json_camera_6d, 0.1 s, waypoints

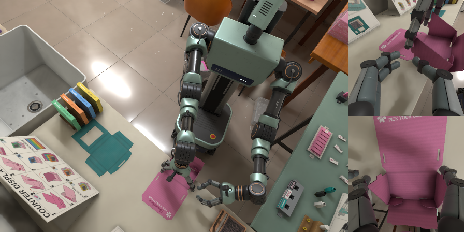R 14 278 967, -11 64 76, -81 -50 30, 126, tips 0 -81 141, 12 74 146, -12 88 138. L 116 336 952, -95 10 30, 11 -79 60, 24, tips 0 21 145, 12 -19 147, -12 -19 147. Base. Camera 1039, 12 -45 -89
{"right": {"position": [0.014, 0.278, 0.967], "rotation": [-0.572, 0.588, -0.572, -0.813, -0.498, 0.301], "gripper": 0.126, "thumb": [0.000, -0.081, 0.141], "index": [0.012, 0.074, 0.146], "middle": [-0.012, 0.088, 0.138]}, "left": {"position": [0.116, 0.336, 0.952], "rotation": [-0.298, -0.603, -0.740, 0.107, -0.792, 0.602], "gripper": 0.024, "thumb": [0.000, 0.021, 0.145], "index": [0.012, -0.019, 0.147], "middle": [-0.012, -0.019, 0.147]}, "base": [0.000, 0.000, 0.000]}

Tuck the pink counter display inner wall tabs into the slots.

{"right": {"position": [0.013, 0.278, 0.968], "rotation": [-0.577, 0.583, -0.571, -0.808, -0.506, 0.300], "gripper": 0.126, "thumb": [0.000, -0.077, 0.143], "index": [0.012, 0.074, 0.146], "middle": [-0.012, 0.085, 0.139]}, "left": {"position": [0.146, 0.320, 0.964], "rotation": [-0.285, -0.702, -0.652, 0.180, -0.708, 0.683], "gripper": 0.015, "thumb": [0.000, 0.015, 0.143], "index": [0.012, -0.013, 0.145], "middle": [-0.012, -0.013, 0.145]}, "base": [0.000, 0.000, 0.000]}
